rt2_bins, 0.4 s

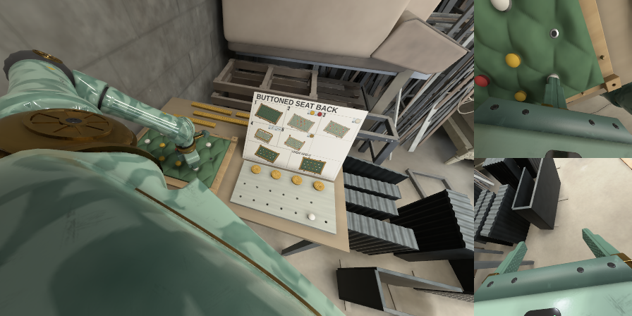R 77 -501 655, 64 -37 -68, -65 -74 -21, 110. L 232 431 912, 0 0 -100, -31 -95 0, 0. Base. Head 43 54. Camera 86 49 1478, 43 40 -81, 68 -73 0

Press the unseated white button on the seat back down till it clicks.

0 128 128 128 128 128 128 0 128 128 119 128 128 128 254 128 128 128 128 128
